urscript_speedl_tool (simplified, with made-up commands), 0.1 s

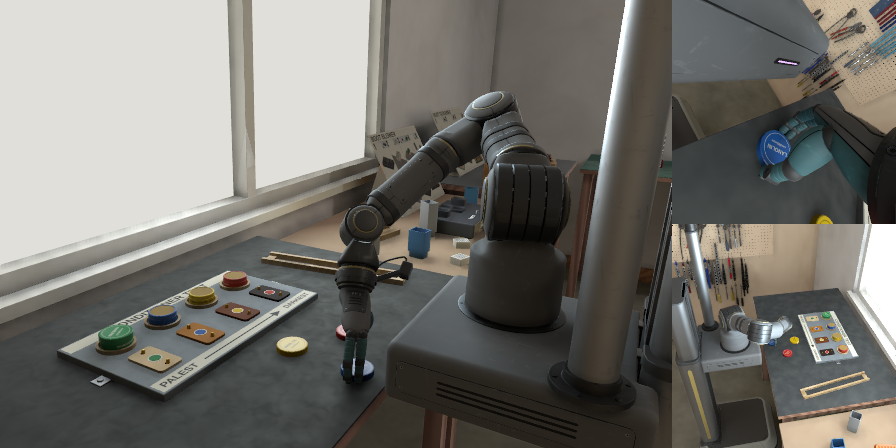R 43 440 736, 0 100 0, -16 0 -99, 52, tips 13 6 104, 18 70 105, 3 72 105. Base. Camera 453, 1 28 96, 100 -2 0

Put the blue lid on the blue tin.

speedl(in_tool([0.000, 0.000, 0.000, 0.00, 0.00, 0.00]), a=5)
rq_move(148)
set_thumb([0.000, 0.027, 0.000])
set_index([0.000, -0.022, 0.000])
set_middle([0.000, 0.011, 0.000])
set_base([0.000, 0.000, 0.00])
